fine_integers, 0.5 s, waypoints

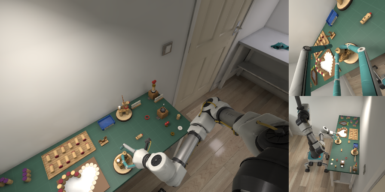R 450 -25 136, 72 11 -69, -69 -5 -73, 27, tips 0 -25 199, 15 8 200, -15 10 201. Base. Camera 163 111 940, 46 -46 -76, -70 -71 0
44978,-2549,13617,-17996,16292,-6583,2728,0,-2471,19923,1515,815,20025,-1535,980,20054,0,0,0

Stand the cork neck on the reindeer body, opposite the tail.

44953,-2548,12972,-18007,16295,-6563,1204,0,-2476,19920,884,739,19843,-780,856,19853,-4,-1,-1
